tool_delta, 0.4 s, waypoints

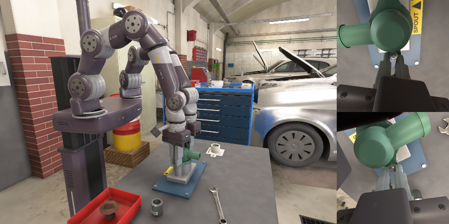R 23 340 655, 0 100 0, 75 0 -66, 12. L 74 340 756, -1 100 0, -76 0 65, 12. Base. Camera 433, 0 23 97, 100 2 0

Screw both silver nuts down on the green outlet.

R502493500501500583488 L503493500500499584488 B500500500
